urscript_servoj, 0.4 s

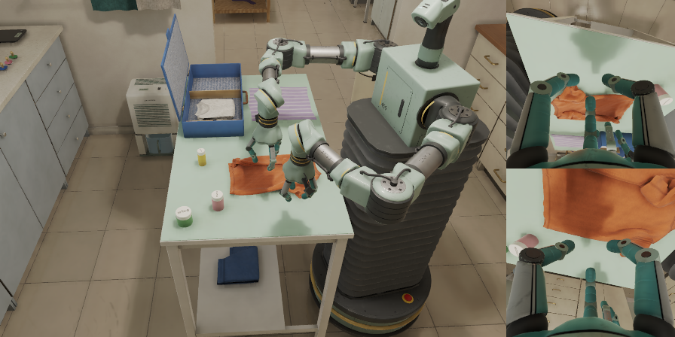R joints 93 17 -93 91 124 -103 -49, 513 -24 971, 3 3 -100, -91 40 -1, 55, tips 0 -36 147, 31 18 146, -30 17 147. L joints 90 40 -88 111 125 -104 -46, 464 150 974, 0 -11 -99, 87 50 -5, 39, tips 0 28 147, 24 -14 147, -24 -14 146. Torso joints 378. Base. Camera 777 989 1855, -16 -73 -66, -98 22 -1
servoj([1.6247, 0.2896, -1.6287, 1.5951, 2.1566, -1.7931, -0.8617]) # right
rq_move(157) # right
set_thumb([0.000, -0.036, 0.147]) # right
set_index([0.031, 0.018, 0.146]) # right
set_middle([-0.030, 0.017, 0.147]) # right
servoj([1.5663, 0.6951, -1.5341, 1.9369, 2.1778, -1.8121, -0.8076]) # left
rq_move(184) # left
set_thumb([0.000, 0.028, 0.147]) # left
set_index([0.024, -0.014, 0.147]) # left
set_middle([-0.024, -0.014, 0.146]) # left
set_torso([0.378])
set_base([0.000, 0.000, 0.0000])

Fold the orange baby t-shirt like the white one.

servoj([1.5499, 0.2426, -1.5659, 1.3127, 2.0877, -1.8028, -1.1296]) # right
rq_move(156) # right
set_thumb([0.000, -0.036, 0.146]) # right
set_middle([-0.031, 0.018, 0.146]) # right
servoj([1.5806, 0.5908, -1.6074, 2.0413, 2.1341, -1.7895, -0.5899]) # left
set_base([0.000, 0.000, 0.0004])
